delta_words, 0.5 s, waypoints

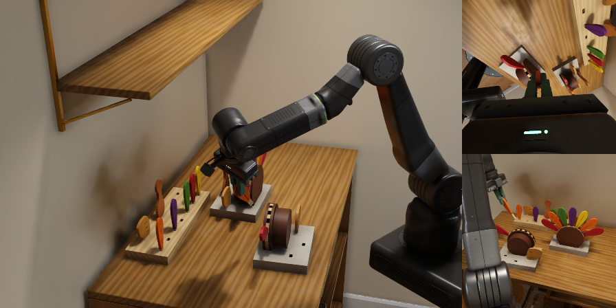R 9 794 1417, 8 93 35, -72 -19 67, 7. Base. Camera 1046, -1 44 90, 100 2 0

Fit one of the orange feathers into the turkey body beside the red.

R right 50 down 13 near 36 tipnear 2 ccw 27 tipright 10 close 7
